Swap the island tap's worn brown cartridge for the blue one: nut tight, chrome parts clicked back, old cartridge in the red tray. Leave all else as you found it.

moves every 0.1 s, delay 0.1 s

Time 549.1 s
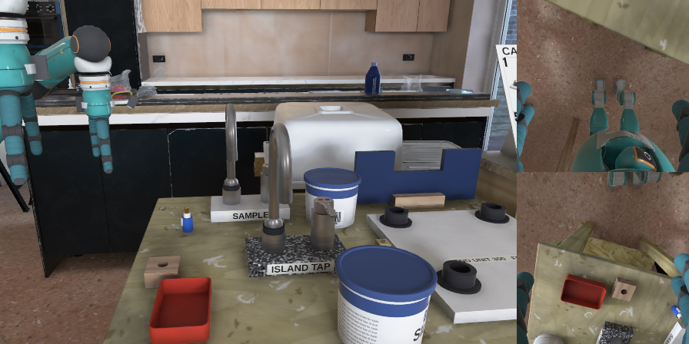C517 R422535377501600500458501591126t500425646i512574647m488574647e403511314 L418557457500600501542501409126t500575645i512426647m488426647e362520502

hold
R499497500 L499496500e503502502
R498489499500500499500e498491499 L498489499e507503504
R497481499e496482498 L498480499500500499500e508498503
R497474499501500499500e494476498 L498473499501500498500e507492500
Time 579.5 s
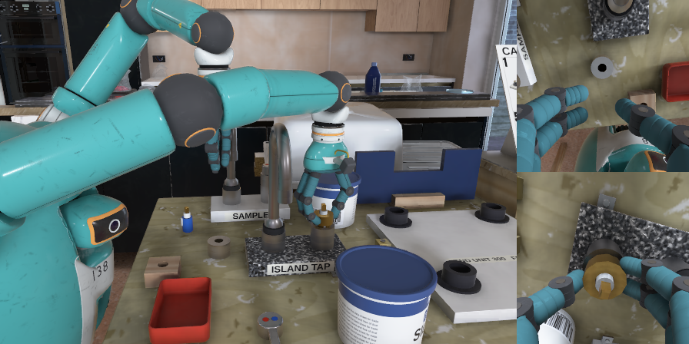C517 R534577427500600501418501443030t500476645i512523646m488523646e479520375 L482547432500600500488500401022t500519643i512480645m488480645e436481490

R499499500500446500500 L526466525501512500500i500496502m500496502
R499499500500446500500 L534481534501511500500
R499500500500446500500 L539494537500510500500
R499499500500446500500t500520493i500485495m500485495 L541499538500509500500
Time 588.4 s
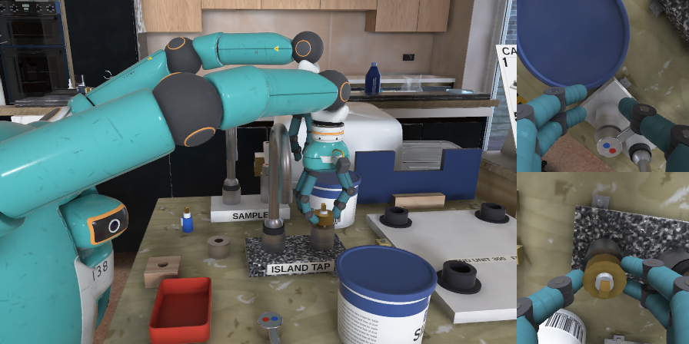C517 R534577427501600500411501454032t500475645i512524646m488524646e479520376 L529559476500600500436500423029t500523646i512477647m488477647e458506497

R499500500500449500500t500505499m500497500
R499499500500449500500t500506498i500495499m500496499
R499500500500448501500t500507498i500494499e501501500
R500500500500448500500i500495499
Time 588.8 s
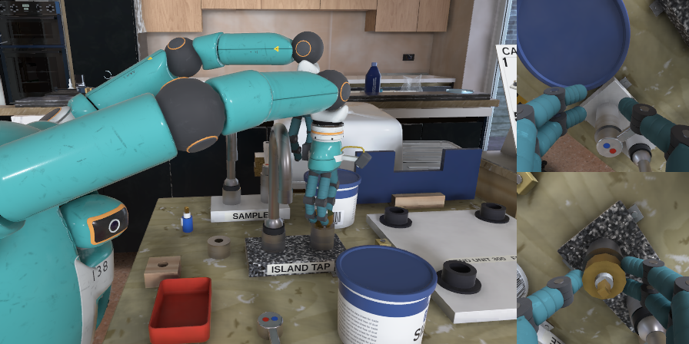C517 R534576427500600500469501405032t500475645i512524646m488524646e480522375 L529559476500600500436500423029t500523646i512477647m488477647e458506498

R499499500500448500500t500506498
R499499500500455500500t500503500i500498500m500498500
R500500500500465500500t500499500i500500499m500500501
R500500500500479500500t500498500i500501500m500502500
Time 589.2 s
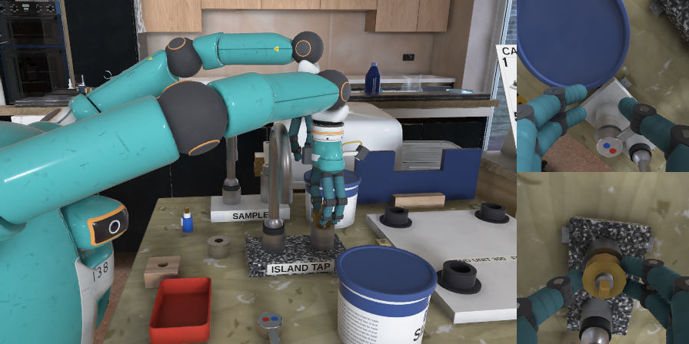C517 R534576427500600500532500405032t500475645i512525647m488524646e480522375 L529559476500600500436500423029t500523646i512477647m488477647e458506498

R499500500500491500500t500497500i500503500m500503500
Rt500497500i500504500m500504499
R500500500
Rm500502500
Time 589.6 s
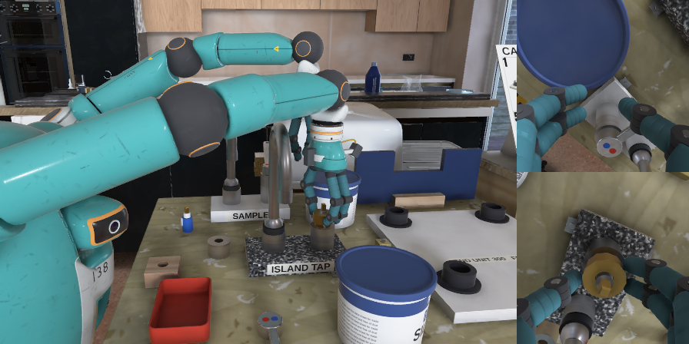C517 R533576427500600500550500414039t500471645i512528646m488528646e481523374 L529559476500600500436500423029t500523646i512477647m488477647e458506498

R500500500500507500500t500499500
R500500500500518500500
R501500500500531500500
R501500500500543500500
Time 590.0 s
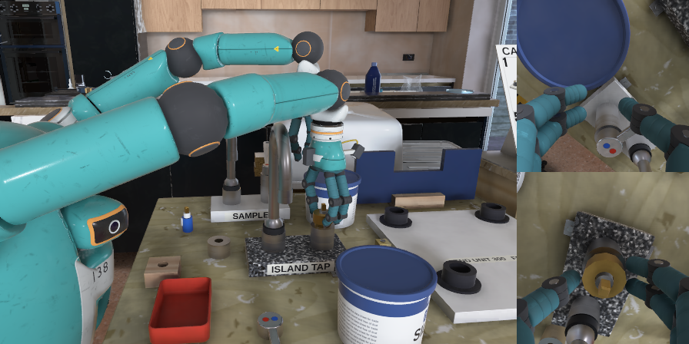C517 R533576427500600500539500408042t500470645i512529646m488529646e481522374 L529559476500600500436500423029t500523646i512477647m488477647e458506498

R500500500500549500500
R500500500500551500500
R501500500500552500500e496495504
R501500500500552500500
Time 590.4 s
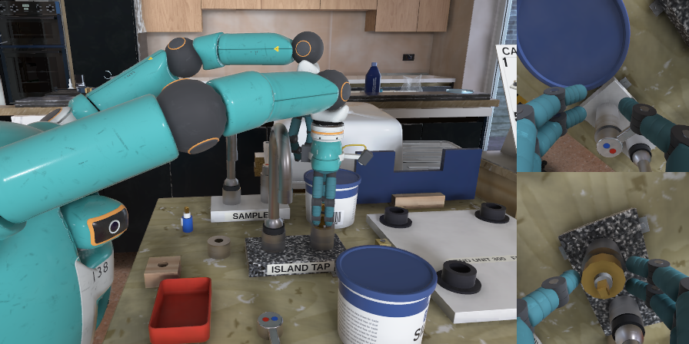C517 R534577427500600500462500408042t500470645i512529646m488529646e480521376 L529559476500600500436500423029t500523646i512477647m488477647e458506498

R500499500500552500500
R500501499500552500500
R501500499500551500500
R501499499500551500500
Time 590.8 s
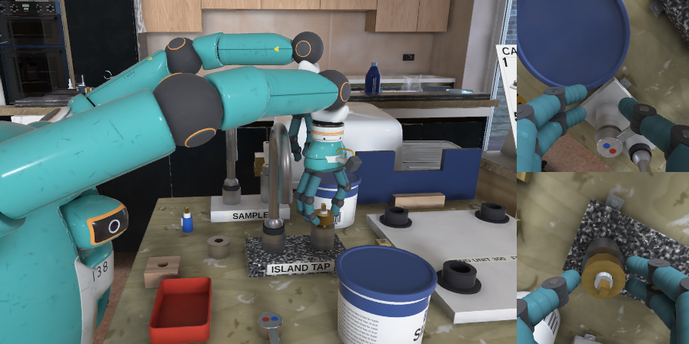C517 R534577427500600500412500453042t500470645i512529646m488529646e479520376 L529559476500600500436500423029t500523646i512477647m488477647e458507498

R500500500499552500500
R499500500499552500500
R500500499500552500500
R500500499500551500500t500501500
